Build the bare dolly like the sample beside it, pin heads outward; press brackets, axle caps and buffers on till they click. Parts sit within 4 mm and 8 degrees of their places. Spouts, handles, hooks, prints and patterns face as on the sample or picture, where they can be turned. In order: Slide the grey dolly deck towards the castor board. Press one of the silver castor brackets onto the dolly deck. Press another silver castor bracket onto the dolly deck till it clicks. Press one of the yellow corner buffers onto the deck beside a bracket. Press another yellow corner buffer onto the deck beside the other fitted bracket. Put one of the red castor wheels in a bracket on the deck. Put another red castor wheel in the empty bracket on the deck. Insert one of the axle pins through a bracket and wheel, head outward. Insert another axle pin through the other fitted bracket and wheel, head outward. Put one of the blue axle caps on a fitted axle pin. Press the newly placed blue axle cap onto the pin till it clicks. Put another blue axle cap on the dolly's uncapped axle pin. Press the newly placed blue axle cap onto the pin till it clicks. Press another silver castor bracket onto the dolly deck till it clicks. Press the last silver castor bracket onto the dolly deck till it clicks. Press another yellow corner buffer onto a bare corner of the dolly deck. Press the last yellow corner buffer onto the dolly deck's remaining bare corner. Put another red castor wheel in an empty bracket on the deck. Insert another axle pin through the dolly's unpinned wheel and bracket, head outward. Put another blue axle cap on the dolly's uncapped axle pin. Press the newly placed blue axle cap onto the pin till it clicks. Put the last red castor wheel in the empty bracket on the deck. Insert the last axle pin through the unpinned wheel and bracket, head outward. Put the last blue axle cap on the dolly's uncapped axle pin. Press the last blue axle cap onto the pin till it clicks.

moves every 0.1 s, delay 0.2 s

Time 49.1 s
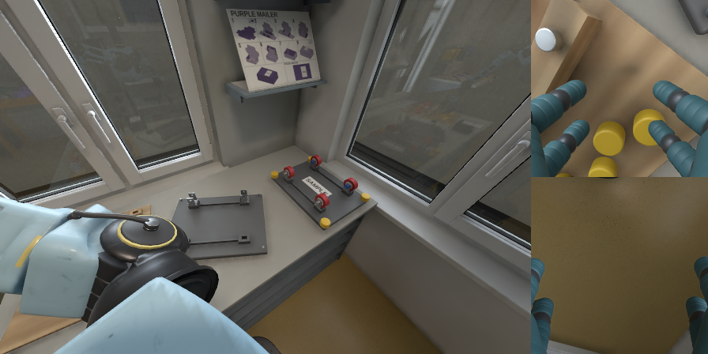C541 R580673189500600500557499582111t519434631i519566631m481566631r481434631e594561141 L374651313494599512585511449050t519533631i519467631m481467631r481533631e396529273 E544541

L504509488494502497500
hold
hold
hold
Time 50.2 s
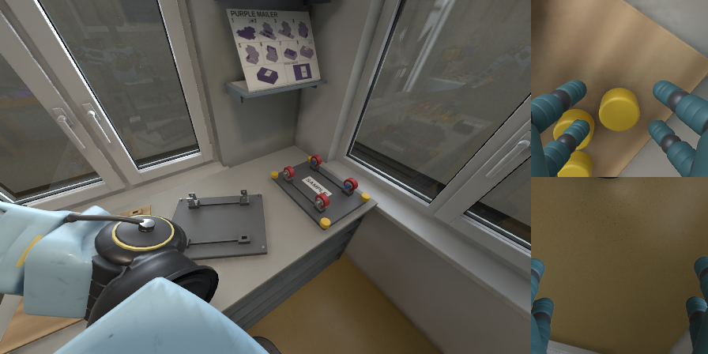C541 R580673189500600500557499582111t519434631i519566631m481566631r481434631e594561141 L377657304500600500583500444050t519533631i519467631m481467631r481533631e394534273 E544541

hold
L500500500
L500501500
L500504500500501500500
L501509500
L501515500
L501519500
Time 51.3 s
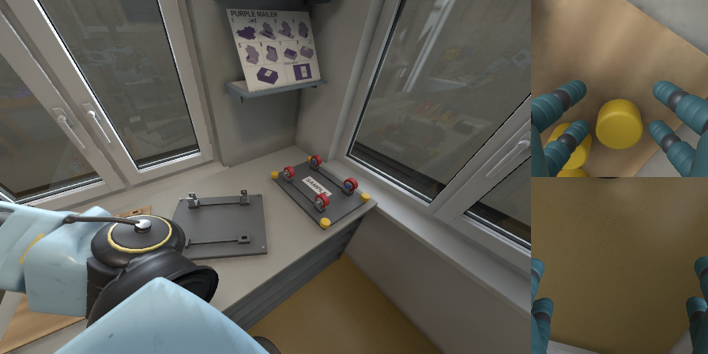C541 R580673188500600500557499582111t519434631i519566631m481566631r481434631e594560140 L377663304501600500582499443050t519533631i519467631m481467631r481533631e393540276 E544541

hold
Lm500508500r500492500
Lm500504502r500496502
Lm500511498r500489498
Lm500511498r500489498
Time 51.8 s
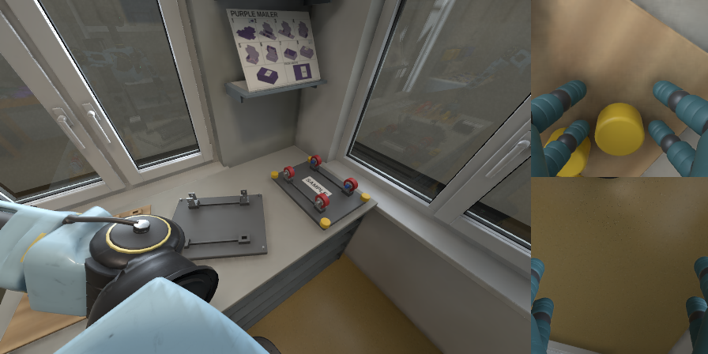C541 R580673189500600500557499582111t519434631i519566631m481566631r481434631e594561141 L376664304500600500582500443050t519533631i519467631m481468631r481532631e392540276 E544541

Lm500511498r500489498
Lm500511498r500489498
hold
Lm500511497r500489497
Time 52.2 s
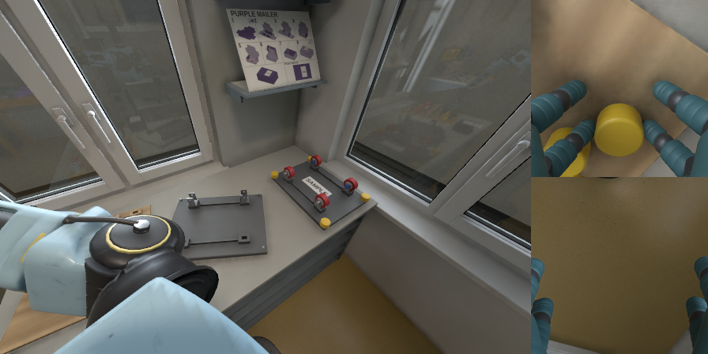C541 R580673189500600500557499582111t519434631i519566631m481566631r481434631e594560141 L377664304500600500582500443050t519533631i519467631m481474631r481526632e392540276 E544541

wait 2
L501497500
L502494502
L506491507
L510491514501500501500
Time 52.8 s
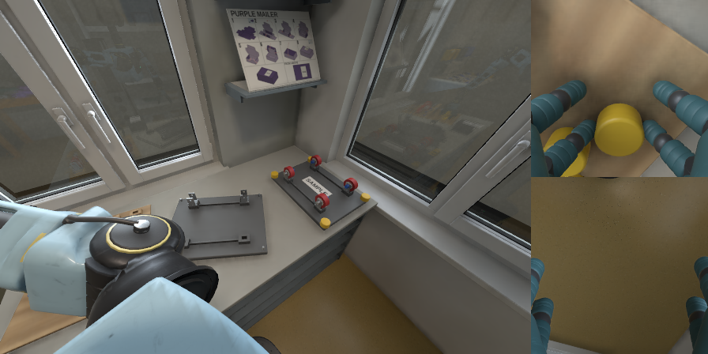C541 R580673189500600500557499582111t519434631i519566631m481566631r481434631e594560140 L377664304500600500582500443050t519533631i519467631m481474631r481526632e393540276 E544541

L513496518
L513501518
L510505513500500500500
L506507507
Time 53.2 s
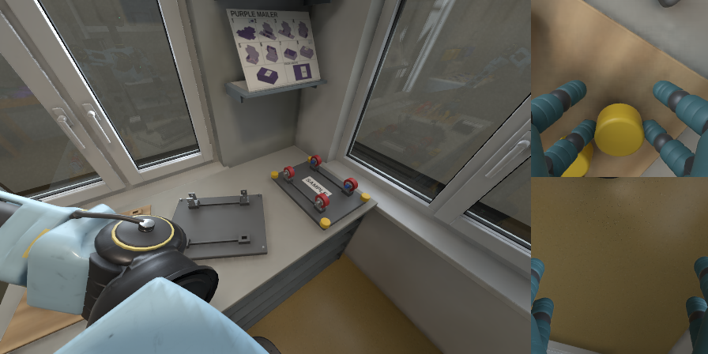C541 R580673189500600500557499582111t519434631i519566631m481566631r481434631e594561141 L380662309500600501582501443050t519533631i519467631m481474631r481526632e394537279 E544541

L502506503
L501504501
L500502500
hold
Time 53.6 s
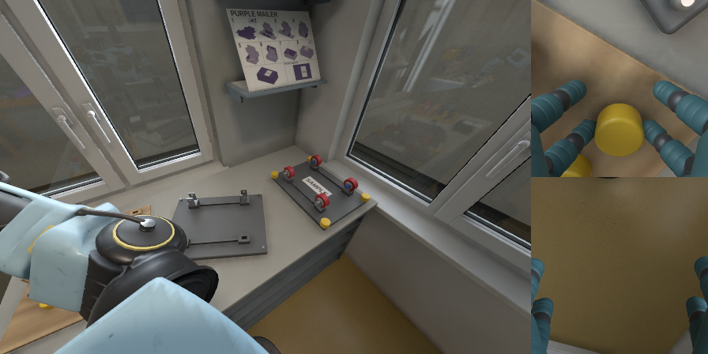C541 R580673188500600500557499582111t519434631i519566631m481566631r481434631e594560140 L382664312500600500582500443050t519533631i519467631m481474631r481526632e394538284 E544541

hold
hold
Lm500505499r500494499
L500501500m500501500r500501500
L500500500t500502500i500498500m500498500r500502500
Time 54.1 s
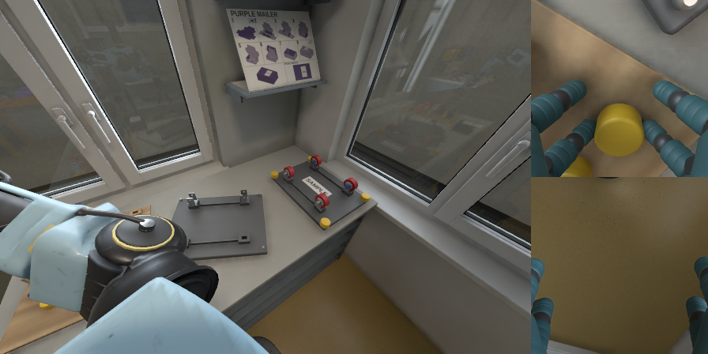C541 R580673188500600500557499582111t519434631i519566631m481566631r481434631e594560140 L382664312500600501582501443050t519533631i519467631m481473631r481526632e394539284 E544541

L501499500t500505500i500495500m500496500r500504500
L501496500t500502500i500498500
L500493500m500496500r500504500
L498487497502500499500m500494500r500507500
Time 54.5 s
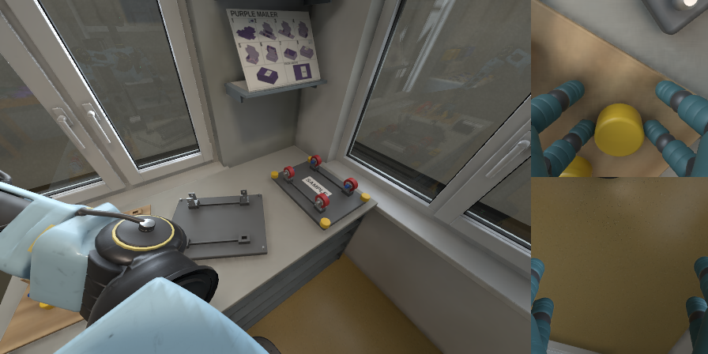C541 R580673189500600500557499582111t519434631i519566631m481566631r481434631e594561140 L382664312500600500582501443056t519536631i519464631m481471631r481529632e394539284 E544541

L496483494503500497500r500505500
L494481491505500496500
L493483490506500495500r500501499e498497461
L493488491506499496500e499499469
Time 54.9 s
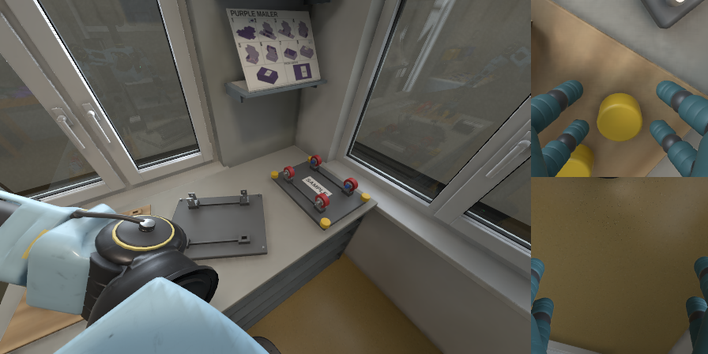C541 R580673188500600500557500582111t519434631i519566631m481566631r481434631e594560140 L381660310501600503582500443056t519536631i519464631m481465631r481535632e394536279 E544541

L495493494504500496500e500501478
L498497497503500498500e500501488
L499499499501500499500
hold
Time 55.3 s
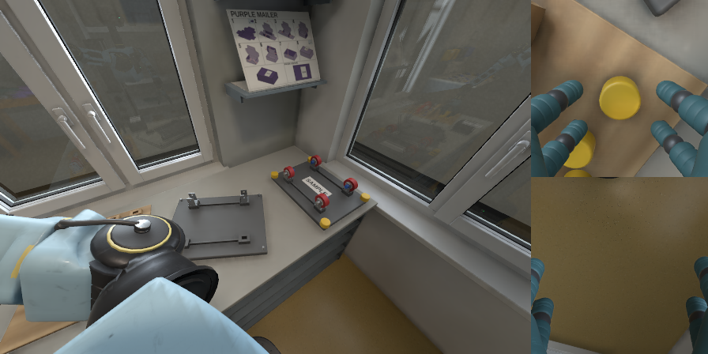C541 R580673189500600500557499582111t519434631i519566631m481566631r481434631e594560141 L379656308506599509582500443056t519536631i519464631m481465631r481535631e393536268 E544541

hold
hold
L501503499t500495500i500505500m500505500r500495500
L501507499e499503506
L501514499t500495500i500505500m500505500r500495500e498507512
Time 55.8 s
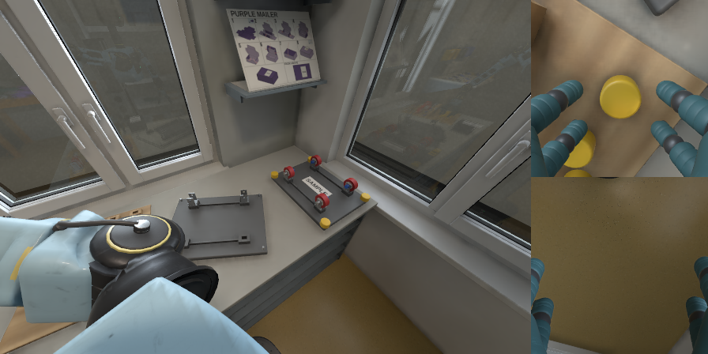C541 R580673189500600500557499582111t519434631i519566631m481566631r481434631e594561141 L379656308507599510582500443055t519536631i519464631m481465631r481535631e393536267 E544541

L501519500t500495500i500505500m500505500r500495500e497511513
L501517500t500495500i500505500m500505500r500495500e497511509
L500512500t500496499i500505499m500505499r500495499e498508505
L500506499t500490498i500514497m500515497r500486497
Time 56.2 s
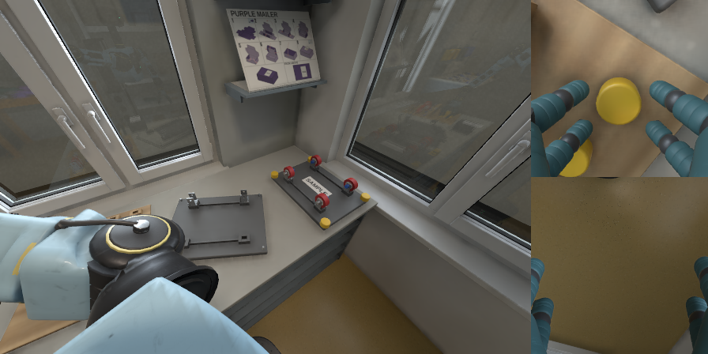C541 R580673189500600500557499582111t519434631i519566631m481566631r481434631e594560141 L379660307507599510582500443044t519530631i519470631m481470631r481530631e393538270 E544541

Lt500499500i500501500m500501500r500499500
hold
Lt500504501m500494501r500506502
Lr500503501
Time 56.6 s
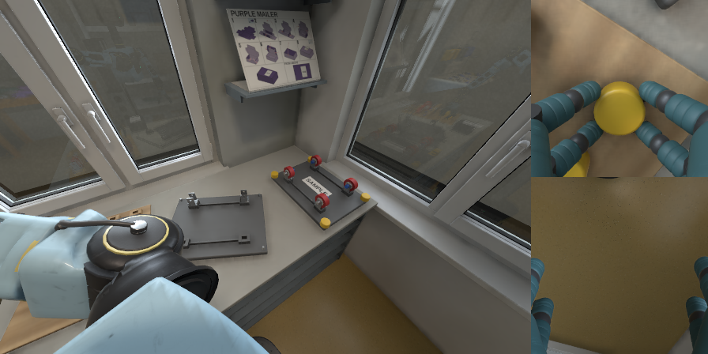C541 R580673189500600500557499582111t519434631i519566631m481566631r481434631e594560141 L379663307507599510582500443027t519522630i519479630m481479630r481521630e392540271 E544541

Lt500495500i500504500m500505500r500496500
L500500500t500495500m500505500r500495500
L500501500t500495500m500505500r500495500
Lt500495500i500504500m500505500r500495500
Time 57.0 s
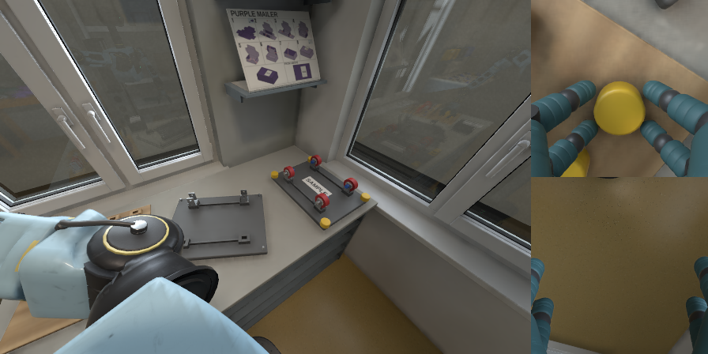C541 R580673189500600500557499582111t519434631i519566631m481566631r481434631e594560140 L379663307507599510582500443034t519525631i519475631m481475631r481525631e392540271 E544541

L501501500i500504500m500505500r500495500
Lt500501500i500504500m500499500
L501499500t500495498i500507498m500508497r500493497
L501494501t500486495i500519493m500521492r500481492
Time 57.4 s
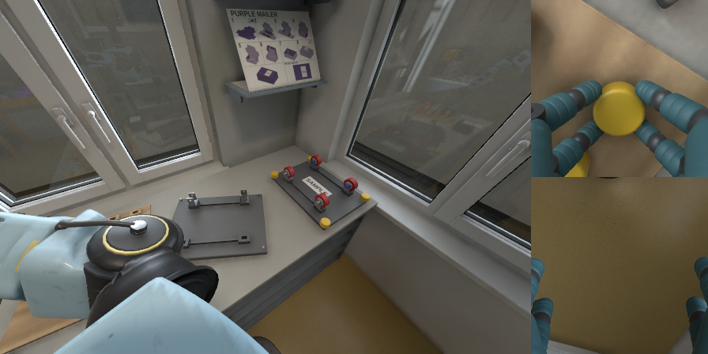C541 R580673189500600500557499582111t519434631i519566631m481566631r481434631e594560141 L379663307507599510582500443024t519519631i519479631m481479631r481520631e392541271 E544541

L502487503500501500500t500479491i500528486m500531485r500471486
L509477508499501499500
L518469515498501498500t499484493i500526488m500527487r500474488
L531466526497501497500t499485494i500524489m500525488r500476488
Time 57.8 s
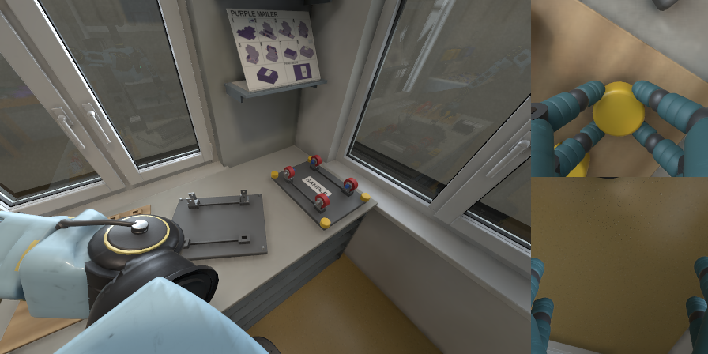C541 R580673188500600500557499582111t519434631i519566631m481566631r481434631e594560140 L379661308507599510582500443019t519516630i519482630m481482631r481517630e393539271 E544541

L542467535496501497500t499486494i500523489m500524489r500476489
L551473543495501497500r500477489
L556478546495501497500i500523490
L558483548496501497500
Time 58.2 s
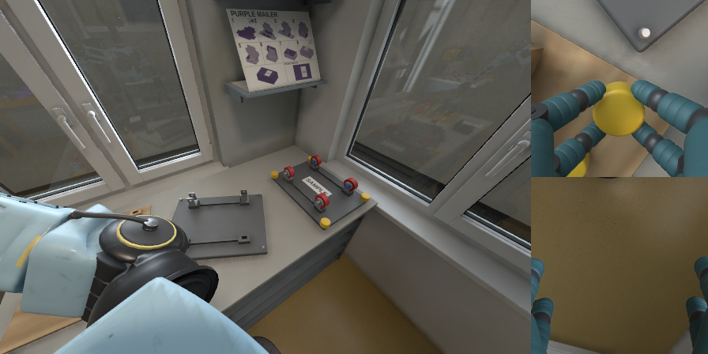C541 R580673189500600500557499582111t519434631i519566631m481566631r481434631e594560141 L388650315509599506581496442018t520516630i519482630m481482630r481517630e396529276 E544541

L559485548496501497500
L559486548497501498500
L559487547498501499500
L559487547499501499500
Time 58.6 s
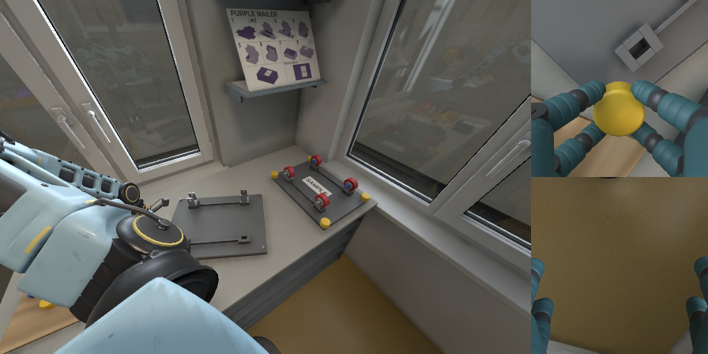C541 R580673188500600500557500582111t519434631i519566631m481566631r481434631e594560140 L411642334512599499580490441018t520516630i519482630m481482630r481517630e403524293 E544541

L560488547499501500500
L559488548
L559488548501500501500
L558488547502500501500
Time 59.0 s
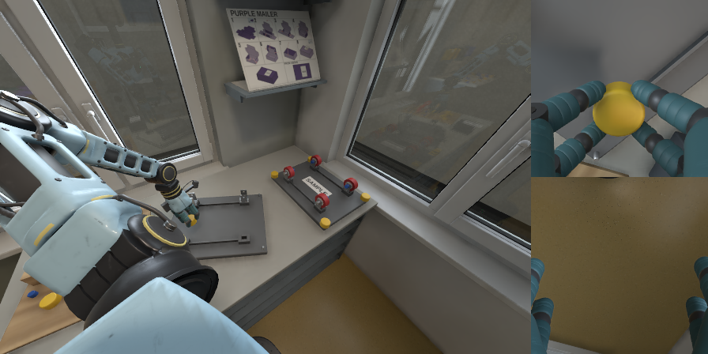C541 R580673188500600500557500582111t519434631i519566631m481566631r481434631e593560140 L432638351512599497580488441018t520516630i519482630m481482630r481517630e407529305 E544541

L558488547503500501500t499487495m501523490r501477490
L558489547504500501500
L558490547505499501500
L558493547506498502500
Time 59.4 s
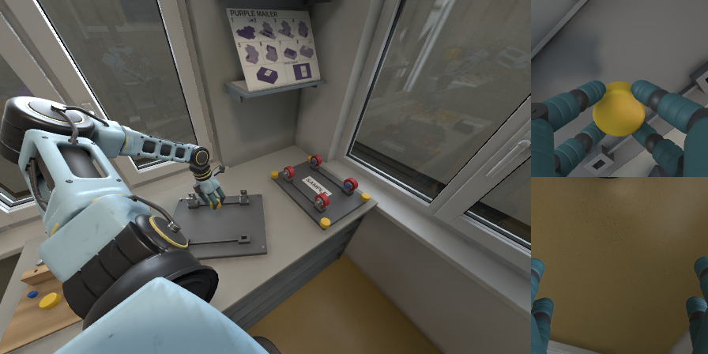C541 R580673188500600500557500582111t519434631i519566631m481566631r481434631e593560140 L450635366510599497579490440018t520516630i519482630m481482630r481517630e410537314 E544541

L556500547507498502500
L553513544507498501500
L549526538507498501500
L540538528
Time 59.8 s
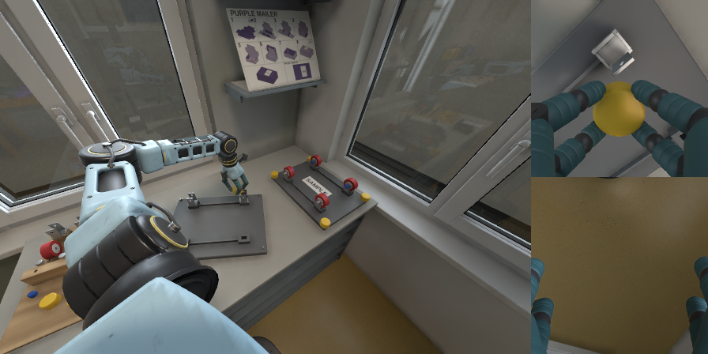C541 R580673188500600500557500582111t519434631i519566631m481566631r481434631e593560140 L470632383508600503580495441018t519516630i519482630m481482630r481517630e417564323 E544541

L529545520505499501500
L516541512
L508531506i501522490m501523489r501478490
L503517502
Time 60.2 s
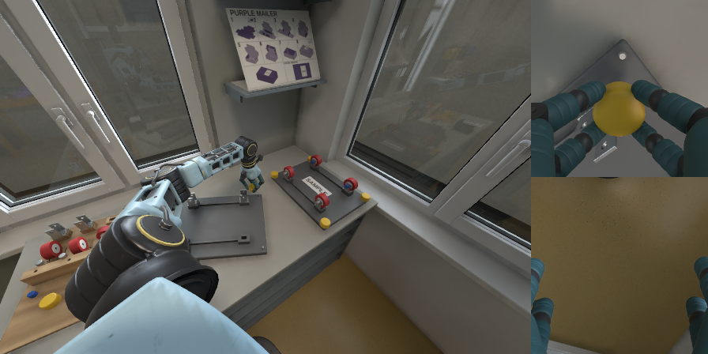C541 R580673188500600500557500582111t519434631i519566631m481566631r481434631e593560140 L484644394507599507582498443018t519516630i519482630m481482630r481517630e435582328 E544541

hold
hold
hold
hold
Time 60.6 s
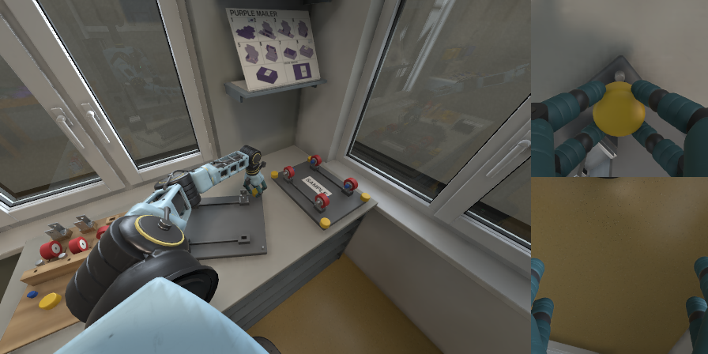C541 R580673188500600500557500582111t519434631i519566631m481566631r481434631e593560140 L487653396507599509582500443018t519516630i519482630m481482630r481517630e440586328 E544541

Li501522490m501523489r501477490
hold
L499498499e499496501
hold
Li501522490m501523490r501477490
Li501522490m501523490r501477490
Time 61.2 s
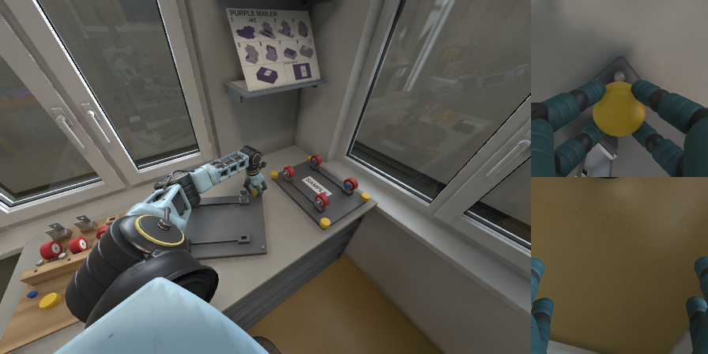C541 R580673188500600500557500582111t519434631i519566631m481566631r481434631e593560140 L487653396507599510582500443018t519516630i519482630m481482630r481517630e440585328 E544541

Li501522490m501523490r501477490
Li501522490m501523490r501477490
L500500500i501522490m501523490r501477490
L503501504i501522490m501523490r501477490
L506503508i501522490m501523490r501477490
L508505509i501522490m501523490r501478490
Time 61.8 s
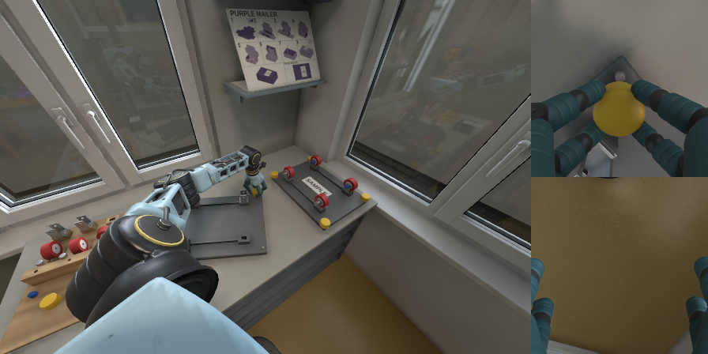C541 R580674188500600500557500582111t519434631i519566631m481566631r481434631e593561140 L487653396507599510582500443018t519516630i519482630m481482630r481517630e439585328 E544541

L507508508501500501500t498488496i502522490m502523490r502478490
L504510504i502522490m502523490r502477490
L501512502i502522490m502523490r502478490
L500514500500500500500t499487495i502522490m502523490r502478490
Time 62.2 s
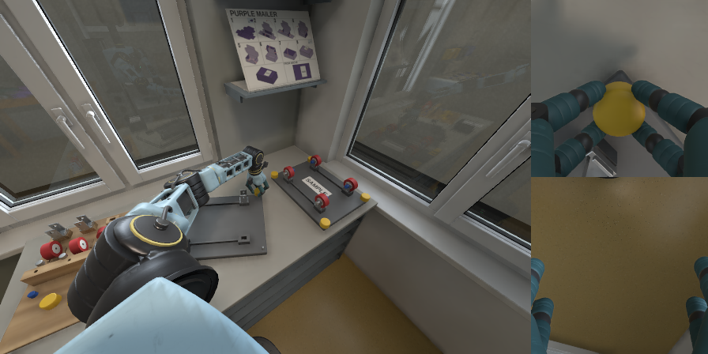C541 R580674188500600500557500582111t519434631i519566631m481566631r481434631e593561140 L489655399507599510582500443019t519517630i519482630m481482630r481517630e445586329 E544541

L500515499i502521490m502522490r502478490
L500515499i502521491m502522490r502479490
L499514499i502521491m502522490r502479491
L499517499i502521490m502522490r502479490
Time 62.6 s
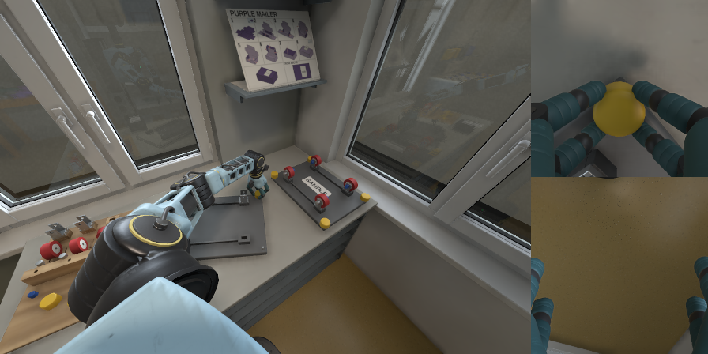C541 R580674188500600500557500582111t519434631i519566631m481566631r481434631e593561140 L489660400506599510582500443019t519517630i519482630m481482630r481517630e449588329 E544541

L499519500t500486494i500522491m500523490r500478490
L499519500t500485494i500523490m500524490r500477490
L499518500t500484493i500526488m500527488r500475488
L499517500t499482492i500528486m500529485r500472486
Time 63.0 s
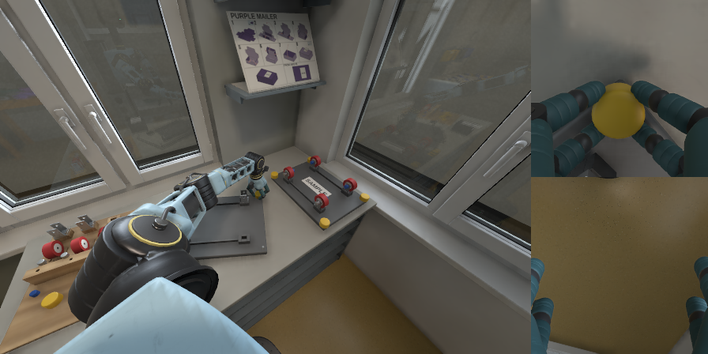C541 R580674189500600501557499582111t519434631i519566631m481566631r481434631e593561142 L489661402507599511582501443018t519516630i519482630m481482630r481517629e451589331 E544541

L499515500i500529486m500530485
L499509500t499482492i500530485m500530485r500471485
L499503499t499481492
L499499499
L499496499
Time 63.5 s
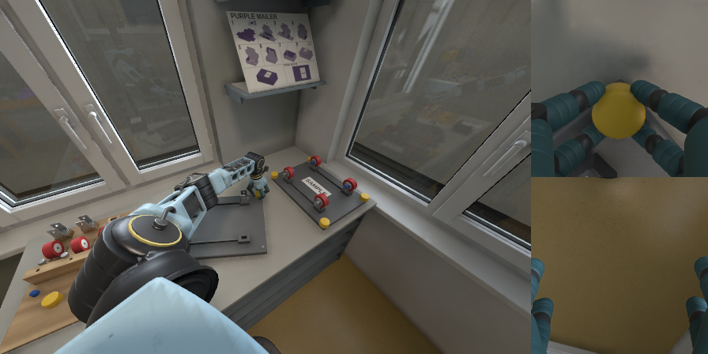C541 R580674189500600501557499582111t519434631i519566631m481566631r481434631e593561142 L489661402506599511582501443018t520516629i519482630m481483629r481516629e451589331 E544541

L499496499
hold
Lt499482492i500529486m500529485r500471485
hold
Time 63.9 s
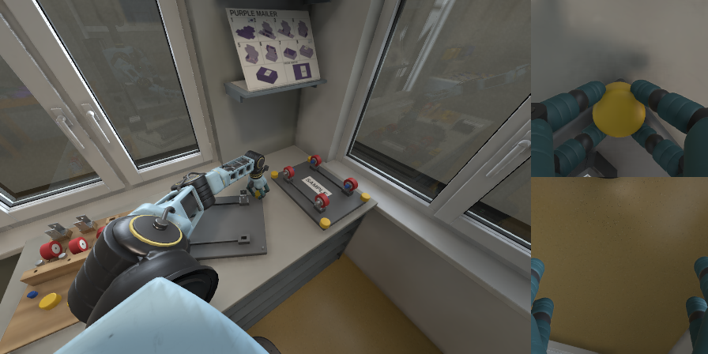C541 R580673188500600500557500582111t519434631i519566631m481566631r481434631e593560140 L489660399506599510582501443018t520516629i519482630m481483630r481517630e449588329 E544541

Li500528486m500528486r500472486
hold
Lt499483493i500527487m500527487r500473487
Lt499487495i500521491m500521491r500479491
L499498499t500495499i500507498m500507498r500493498
L499500499t500501500i500499500m500499500r500501500
Lt500503500i500497500m500497500r500503500
L500499499t500504500i500495500m500496500r500504500
L499494499t499510500i500490500m500490500r500509500
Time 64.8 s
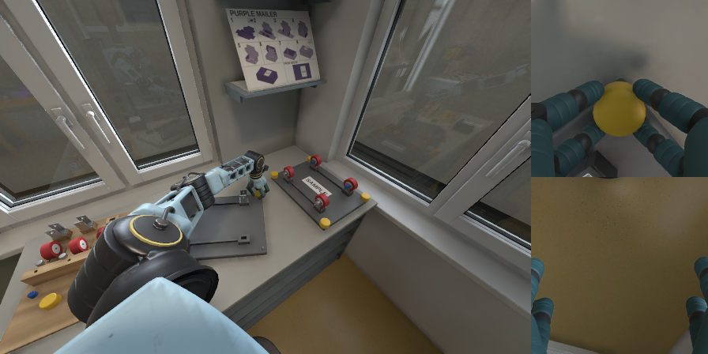C541 R580674188500600500557500582111t519434631i519566631m481566631r481434631e593560140 L489661400506599510582501443023t520519630i519480630m481480630r481520630e449588329 E544541

L499486498t499512500i500489500m500489500r500510500
L495473495t499508500i500494500m500493500r500507500
L489461491500501501500t499502501i500499501
L479453484499501501500m500500501r500500501
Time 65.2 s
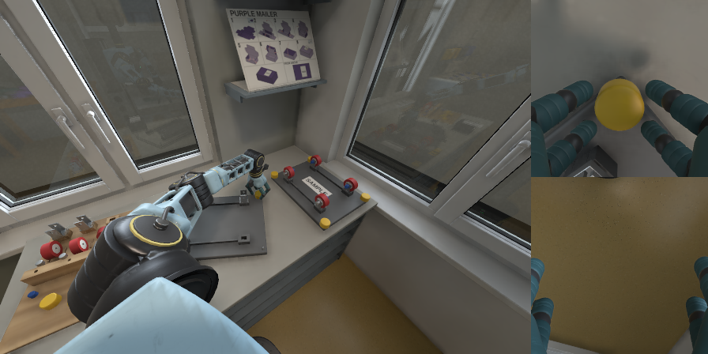C541 R580674188500600500557500582111t519434631i519566631m481566631r481434631e593561140 L489658399506599510582501443042t519529630i519471630m481472631r481528631e448588329 E544541

L469453477498502502500e451472495
L457463468498502502500
L448476461498503502500
L442489455497504502500
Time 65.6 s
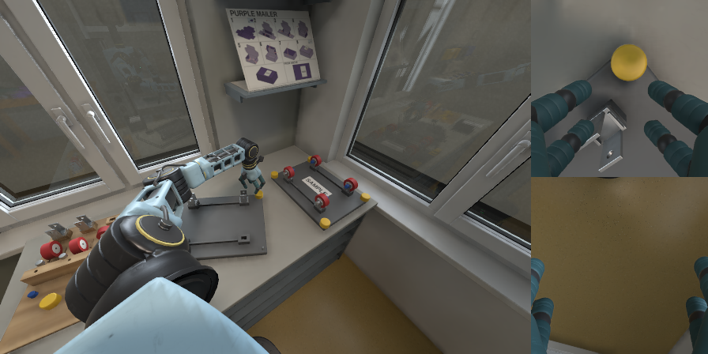C541 R580673188500600500557500582111t519434631i519566631m481566631r481434631e593560140 L479641392505599510581502441042t519529631i519471631m481470631r481529631e429578327 E544541

L440498452497504502500
L439503451497504503500e477409480
L438505451497503502500e489419478
L436506451498503502500
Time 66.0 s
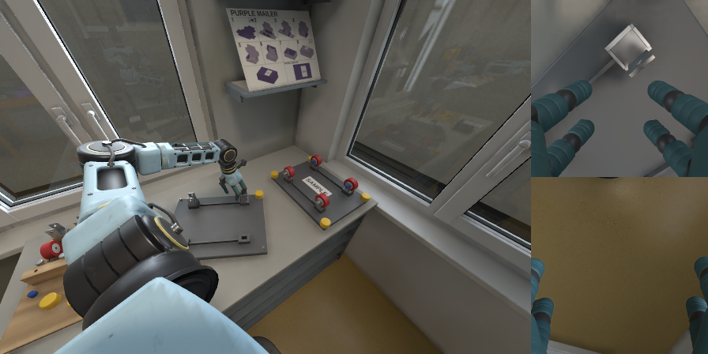C541 R580673188500600500557500582111t519434631i519566631m481566631r481434631e594560140 L462638379503600509578503438042t519529631i519471631m481471631r481529631e415558322 E544541

L434506451498503501500
L434506451499503502500
L434506451499503502500
L435507450499503502500
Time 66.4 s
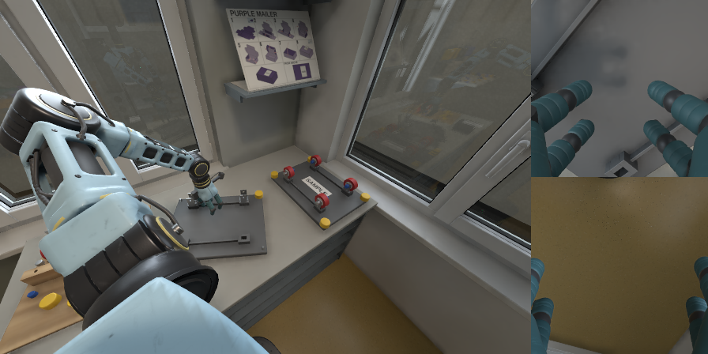C541 R580673188500600500557500582111t519434631i519566631m481566631r481434631e593560140 L440641362501600507575504434042t519529631i519471631m481471631r481529631e411533314 E544541

L435507451499503502500
L435507451499503502500
L436507451500503502500
L436507452500503502500
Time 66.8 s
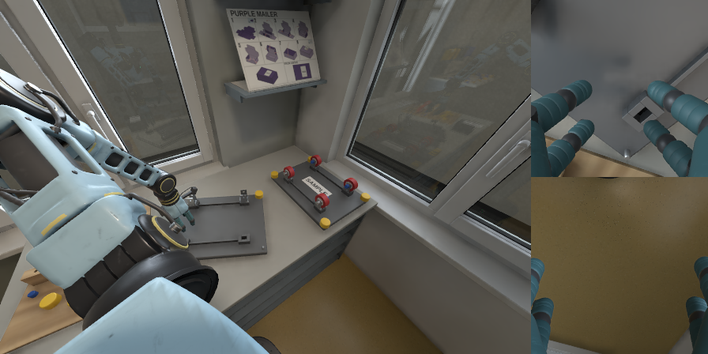C541 R580673188500600500557500582111t519434631i519566631m481566631r481434631e593560140 L414644342499600507572505431042t519529631i519471631m481471631r481529631e408522302 E544541

L437507452500503502500
L437508453500504503500
L437508452500504503500
L437509452500504503500
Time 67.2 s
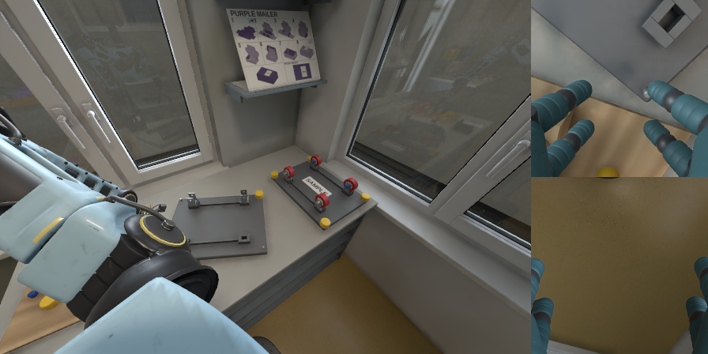C541 R580673188500600500557500582111t519434631i519566631m481566631r481434631e594560140 L392646326497600508569507428042t519529631i519471631m481471631r481529631e401523288 E544541

L439511452500503503500e484520454
L444514456500503503500e488522464
L450516462501502504500e491522476
L463515472e494518484
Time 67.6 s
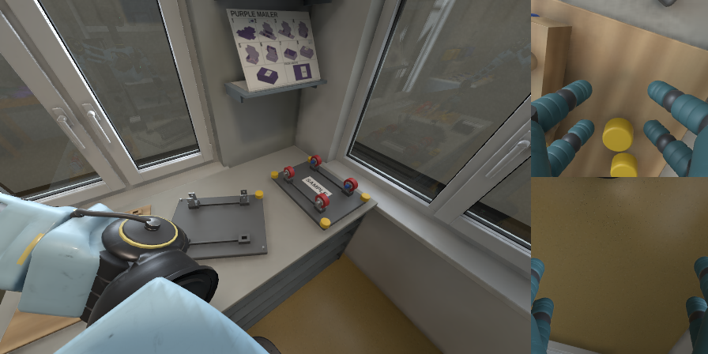C541 R580673189500600500557499582111t519434631i519566631m481566631r481434631e594561141 L373650311495600509566509426042t519529631i519471631m481471631r481529631e396529275 E544541

L475512482500501503500
L487507491
hold
hold
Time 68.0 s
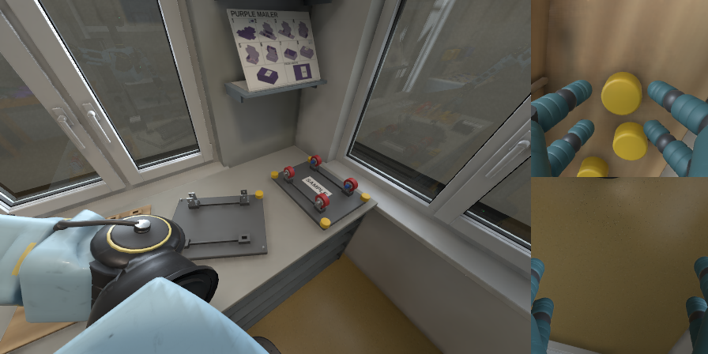C541 R580673189500600500557499582111t519434631i519566631m481566631r481434631e594560141 L360655301493599510565512425042t519529631i519471631m481471631r481529631e394536267 E544541

hold
hold
hold
L501500501
L501500502
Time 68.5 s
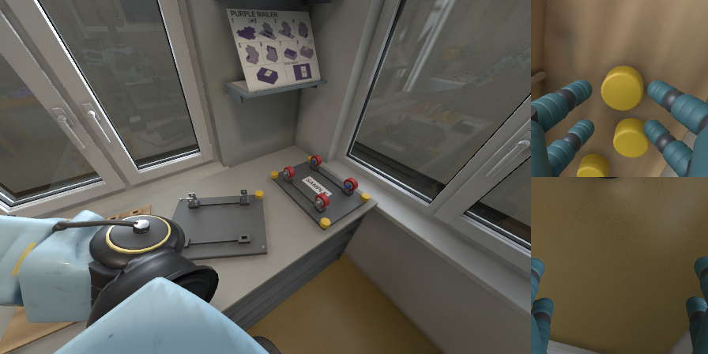C541 R580673189500600500557499582111t519434631i519566631m481566631r481434631e594561141 L359655301492599509564512424042t519529631i519471631m481471631r481529631e393537267 E544541

hold
hold
hold
L501504501t500499500i500502500m500502500r500498500
L502509501t500495499i500508498m500508498r500492498
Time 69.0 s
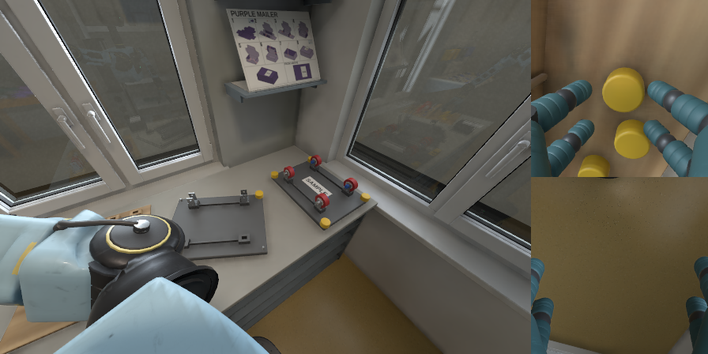C541 R580673189500600500557499582111t519434631i519566631m481566631r481434631e594561141 L359656301492599509564512424042t519529631i519471631m481471631r481529631e393537267 E544541

L502515501t500499500i500501500m500501500r500498500
L502518501500501500500t500494499i500508498m500508498r500492498
L501516501t500500501i500499500m500499500r500502500
L501511500t500501500
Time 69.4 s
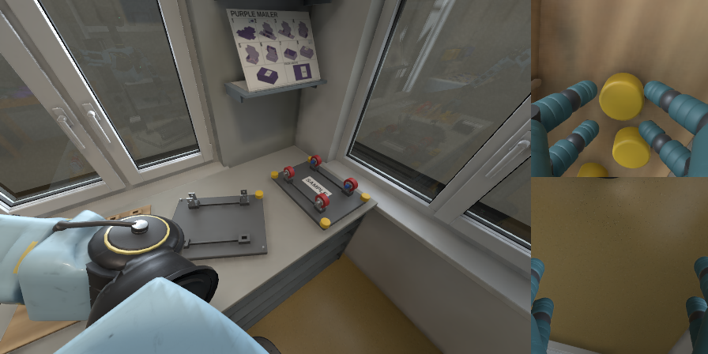C541 R580673189500600500557499582111t519434631i519566631m481566631r481434631e594561141 L360659301492599509564512424036t519527631i519475631m481475631r481525631e393539268 E544541

Lt500502500m500497501
Li500498501
hold
hold
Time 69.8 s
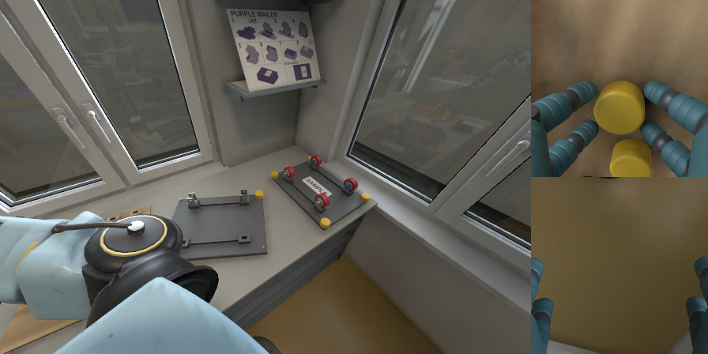C541 R580673189500600500557499582111t519434631i519566631m481566631r481434631e594561141 L360663301492599509564512424036t519526631i519474631m481474631r481526631e392542269 E544541

L500500500t500490500i500505500m500505500r500490500
L500501500
Lt500495500i500505500m500505500r500496500
L500501500t500497500i500505500m500502500r500496500
Lt500496498i500506498m500507498r500494498
